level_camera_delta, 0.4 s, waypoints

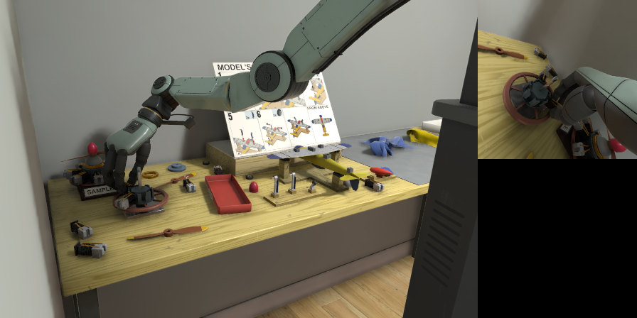R -275 343 834, -19 98 -3, -52 -13 -85, 15, tips 19 41 148, 30 74 149, 7 76 150, -14 52 68. Camera 1196, 1 31 95, 100 -2 0

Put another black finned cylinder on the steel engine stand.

R500501500497499495485t503531487i498484495m499483492r500500500
